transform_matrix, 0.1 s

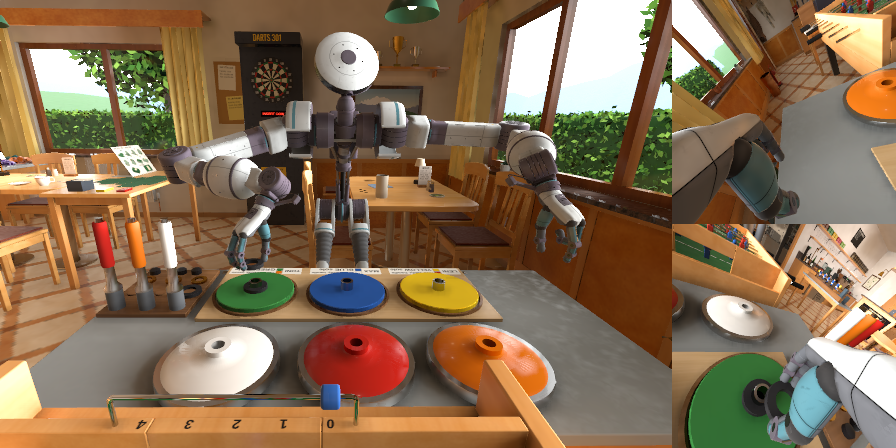R 594 -294 109, 1 0 -100, 76 -66 1, 60, tips 22 17 153, 30 96 154, 6 98 154. L 666 576 172, -1 0 -100, -94 -35 1, 35, tips 21 -20 153, 21 -96 155, 8 -54 93. Base. Camera 1502 -51 505, -96 1 -29, 1 100 1
right matrix: 0.655 0.756 0.007 0.594 0.756 -0.655 -0.002 -0.294 0.003 0.007 -1.000 0.109; gripper: 0.060; thumb: 0.022 0.017 0.153; index: 0.030 0.096 0.154; middle: 0.006 0.098 0.154
left matrix: 0.346 -0.938 -0.007 0.666 -0.938 -0.346 0.001 0.576 -0.004 0.006 -1.000 0.172; gripper: 0.035; thumb: 0.021 -0.020 0.153; index: 0.021 -0.096 0.155; middle: 0.008 -0.054 0.093
base: 0.000 0.000 0.000

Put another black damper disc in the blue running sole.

right matrix: 0.593 0.805 0.000 0.600 0.805 -0.593 0.002 -0.235 0.002 -0.002 -1.000 0.113; gripper: 0.044; thumb: 0.022 0.028 0.152; index: 0.029 0.091 0.154; middle: 0.006 0.093 0.153
left matrix: 0.346 -0.938 -0.006 0.665 -0.938 -0.346 0.000 0.576 -0.002 0.006 -1.000 0.172
